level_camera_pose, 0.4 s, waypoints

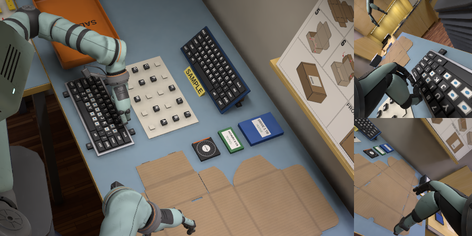R 61 1190 570, 0 100 0, 97 0 26, 81, tips 13 -10 103, 18 89 104, 3 90 105. L -63 1360 999, 1 100 1, -43 0 90, 6, tips 15 -25 91, 16 -50 92, 6 -37 57. Base. Camera 1393, 6 80 60, 100 -7 0
R515798393500600500597500526081t500500500i500500500m500500500 L484840500501600501457500590006t500500500i500500500m500500500 B500500500

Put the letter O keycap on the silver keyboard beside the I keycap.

L479844497501600500457500590002t500497499i500502499
